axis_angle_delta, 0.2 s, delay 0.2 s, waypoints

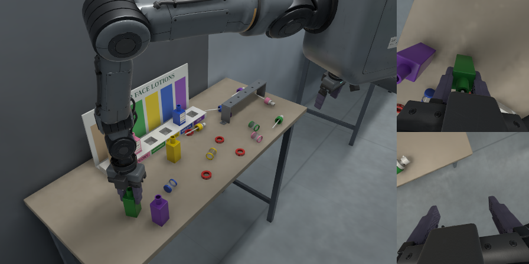R 299 -238 933, 19 -6 -98, 25 -96 11, 94. L 146 606 889, 0 0 -100, 61 79 0, 36. Base. Camera -517 669 1611, 73 -31 -60, -39 -92 0

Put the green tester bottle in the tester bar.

right position: 0.0 0.0 0.0
left position: 0.5 -0.3 5.5; rotation: 0.02 0.00 1.00 6.4; gripper: 2.7
base: 0.0 0.0 0.0
